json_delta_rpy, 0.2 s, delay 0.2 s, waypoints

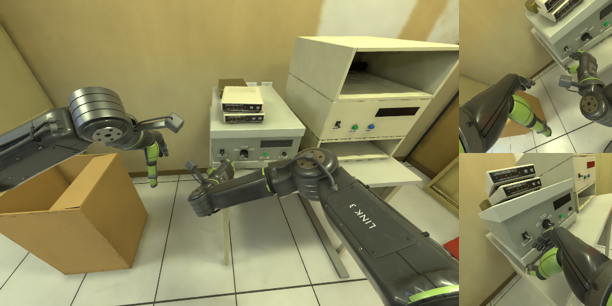R 625 -3 78, 84 23 -48, 38 -90 22, 39, tips 15 19 125, 21 74 125, 4 74 125, -12 75 122, -27 77 110. L 471 149 226, 0 0 -100, -100 0 0, 96, tips 15 12 123, 21 -106 124, 4 -106 125, -13 -107 122, -28 -104 102. Camera 109 -6 534, 79 -7 -61, -9 -100 0

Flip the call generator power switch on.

{"right": {"position": {"x": 8.5, "y": -2.1, "z": -3.1}, "thumb": {"thumb_x": 0.1, "thumb_y": -0.3, "thumb_z": 0.0}, "index": {"index_x": 0.0, "index_y": 0.4, "index_z": 0.6}, "middle": {"middle_x": 0.0, "middle_y": 0.2, "middle_z": 0.2}, "ring": {"ring_x": 0.0, "ring_y": -0.1, "ring_z": 0.0}, "little": {"little_x": 0.0, "little_y": -0.1, "little_z": 0.0}}, "left": {"position": {"x": 0.4, "y": -0.6, "z": -0.1}, "rotation": {"roll": 0.1, "pitch": -0.1, "yaw": 0.0}}}
